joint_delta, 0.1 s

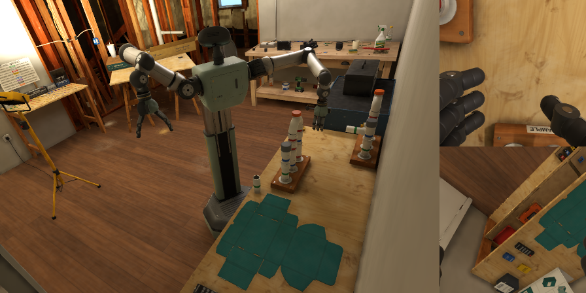R joints 11 135 -1 108 -74 42 31, 404 -497 545, 16 -1 -99, 14 99 1, 126, tips 0 -75 145, 23 74 147, 0 74 147, -23 74 147. L joints 127 82 -138 110 -79 1 61, 395 489 223, -2 0 -100, -57 82 2, 52, tips 0 35 145, 23 -34 147, 0 -34 147, -23 -34 147. Torso joints 855. Base. Camera 1491 -580 1102, -79 28 -55, 41 90 -13

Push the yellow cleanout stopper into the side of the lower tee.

R499502501498499502498500r500500500 L448554488468550452422501t500500500i500499500m500500500r500500500 T498 B500500500
